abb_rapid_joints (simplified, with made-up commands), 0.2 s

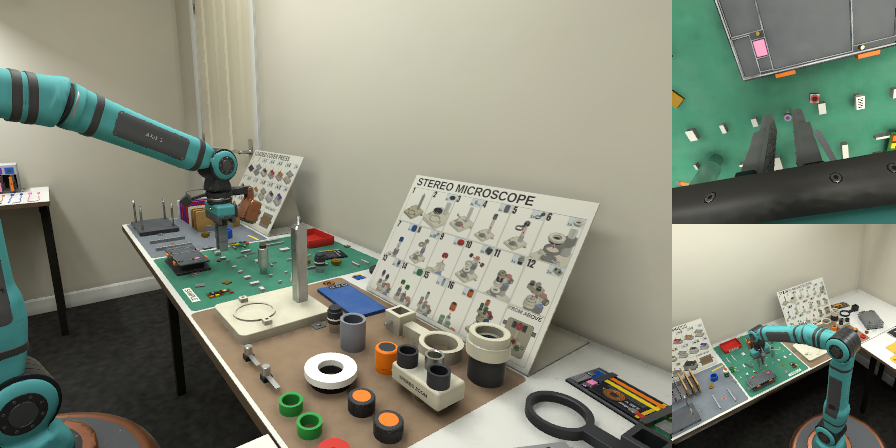R joints 27 -6 119 0 67 16, 515 -231 838, 0 1 -100, 68 73 0, 18. Base. Camera -507 -795 1182, 94 22 -24, 23 -97 0
MoveAbsJ [27.1,-5.8,118.8,0.3,67.1,16.0], v10, fine, tool0;
g_MoveTo 18.1;
Set_base [0.0,0.0,0.0];

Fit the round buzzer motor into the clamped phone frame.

MoveAbsJ [27.4,-4.2,117.6,0.2,66.6,15.6], v80, fine, tool0;
Set_base [0.0,-0.3,0.0];
